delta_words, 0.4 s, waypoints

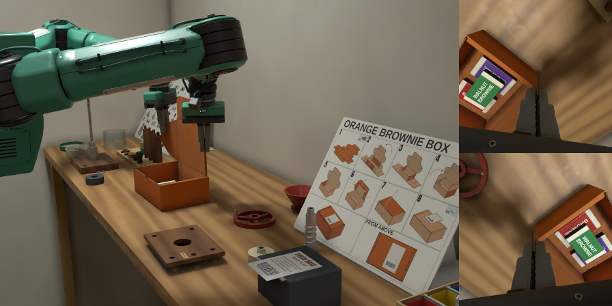R -76 346 1445, -1 100 10, -100 -1 1, 2. L -212 344 1694, 8 100 -4, 51 0 86, 2. Base. Camera 521, -1 24 97, 100 3 0

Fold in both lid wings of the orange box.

R left 27 down 1 away 6 tipaway 1 cw 29 tipright 1 open 2 L left 9 down 2 near 26 tipaway 1 ccw 29 tipright 2 open 1 B500500500
